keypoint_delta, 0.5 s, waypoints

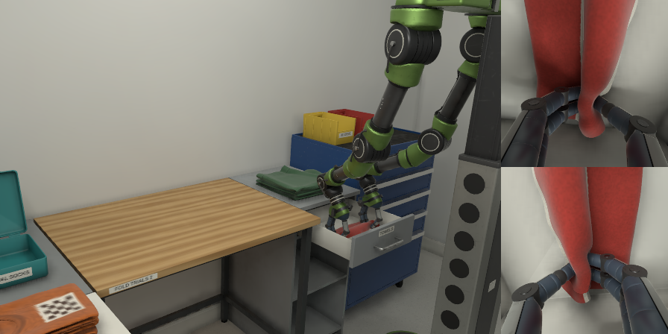R 546 798 1862, -2 100 1, -63 -2 78, 10, tips 0 -17 144, 12 10 145, -12 9 146. L 378 800 1726, -1 100 1, 63 2 -78, 9, tips 0 17 144, 12 -9 145, -12 -9 145. Base. Camera 1497, 1 28 96, 100 -3 0

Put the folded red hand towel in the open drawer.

R502500498495501508507501493t500521490i500484493m500483492 L501501498494500507505501493t500480491i500514494m500516493 B500500500
